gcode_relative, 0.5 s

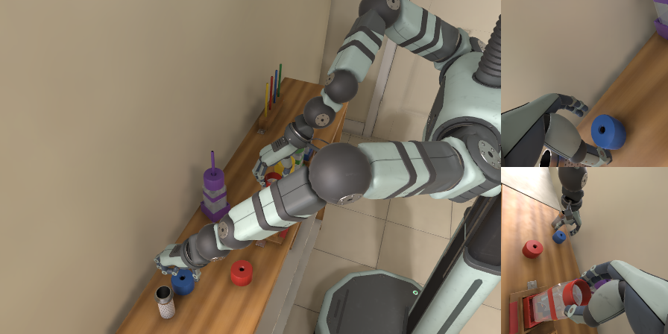R 442 194 181, 0 0 -100, 83 55 0, 34, tips 13 15 104, 20 63 106, 6 62 105, -8 36 47. L 570 442 64, 1 1 -100, -100 1 -1, 67, tips 13 1 104, 20 -78 105, 5 -79 105, -8 -34 55. Base. Camera 245 875 875, 26 -69 -68, -93 -37 2

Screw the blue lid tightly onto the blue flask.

T1 G91 G1 X0.6 Y-2.2 Z-0.4 A0.0 B0.0 C0.0 S19.4
T2 G91 G1 X1.5 Y-2.0 Z0.5
